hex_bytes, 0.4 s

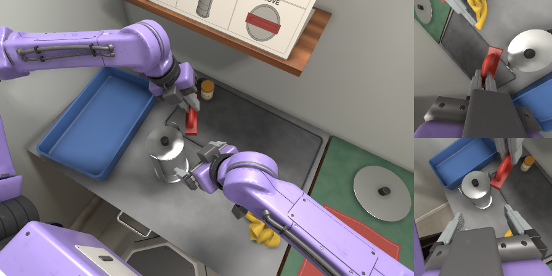R -1 532 209, -40 79 47, 76 0 65, 94. L -17 517 352, 41 91 1, -91 41 -1, 11. Base. Camera 798, 4 89 45, 100 -4 0

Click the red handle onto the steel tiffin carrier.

80080080080080080000698998D7597FF92EABCFE9800800800
